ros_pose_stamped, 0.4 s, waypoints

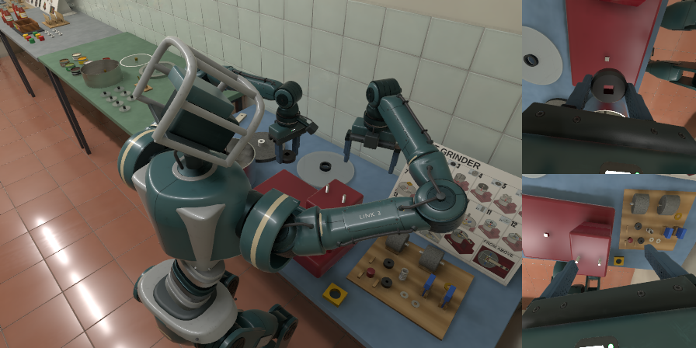R 398 -270 348, 0 0 -100, 18 -98 0, 110. L 371 -23 284, 0 0 -100, -96 27 0, 54. Base. Camera -360 -504 952, 59 48 -65, 60 -80 -4
right_pose: {position: {x: 0.3985, y: -0.2696, z: 0.3478}, orientation: {x: 0.996, y: 0.089, z: -0.002, w: 0.000}}
right_gripper: {position: 0.1100}
left_pose: {position: {x: 0.3710, y: -0.0228, z: 0.2843}, orientation: {x: 0.602, y: -0.798, z: -0.002, w: 0.000}}
left_gripper: {position: 0.0539}
base: {forward: 0.0000, left: 0.0000, turn_left: 0.000}

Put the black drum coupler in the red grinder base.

right_pose: {position: {x: 0.3990, y: -0.2696, z: 0.3475}, orientation: {x: 0.996, y: 0.089, z: -0.003, w: 0.000}}
left_pose: {position: {x: 0.3729, y: -0.0257, z: 0.1553}, orientation: {x: 0.590, y: -0.807, z: 0.000, w: 0.001}}
left_gripper: {position: 0.0440}
